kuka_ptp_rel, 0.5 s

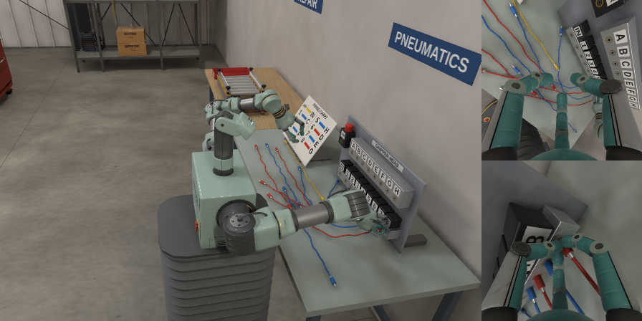R joints 98 -3 -134 77 -155 62 100, 705 18 92, 80 -1 -60, -59 1 -80, 5, tips 0 -7 140, 12 0 143, -12 0 143. L joints 128 86 -101 124 -126 98 9, 448 434 329, 62 0 -79, 79 0 62, 31, tips 0 24 147, 20 -12 147, -20 -11 146. Torso joints 405. Base. Camera -143 -981 1112, 19 83 -52, 98 -20 4

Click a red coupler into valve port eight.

R: PTP_REL {A1 -0.23, A2 0.02, A3 0.21, A4 -1.03, A5 0.66, A6 -0.71, A7 -0.76}
R: GRIP(33.3)
R: SET_thumb({thumb_x 0.0, thumb_y -24.5, thumb_z 10.7})
R: SET_index({index_x 31.5, index_y 15.2, index_z 16.0})
R: SET_middle({middle_x -30.5, middle_y 14.4, middle_z 16.3})
L: PTP_REL {A1 -4.96, A2 -1.26, A3 -2.32, A4 4.07, A5 -3.25, A6 -0.58, A7 12.51}
L: GRIP(31.4)
SET_base({forward -0.4, left 0.0, turn_left -0.01})
